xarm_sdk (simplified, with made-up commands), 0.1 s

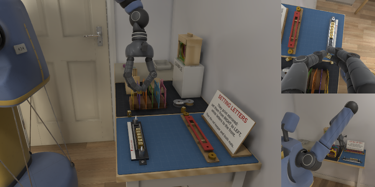R 737 -246 164, 4 -37 -93, -97 -25 6, 5, tips 0 -15 176, 15 7 176, -15 17 178. Base. Camera 792 -1012 481, -6 91 -41, 100 7 0
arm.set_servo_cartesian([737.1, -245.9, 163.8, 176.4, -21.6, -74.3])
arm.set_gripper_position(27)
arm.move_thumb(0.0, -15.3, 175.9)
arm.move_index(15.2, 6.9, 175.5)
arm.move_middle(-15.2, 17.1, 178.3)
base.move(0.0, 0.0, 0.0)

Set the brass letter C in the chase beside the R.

arm.set_servo_cartesian([738.6, -296.6, 127.9, 170.6, -25.1, -61.0])
arm.set_gripper_position(0)
arm.move_thumb(0.0, -10.2, 173.9)
arm.move_index(15.2, 7.9, 175.5)
arm.move_middle(-15.2, 6.4, 174.3)
base.move(0.1, 0.0, 0.0)
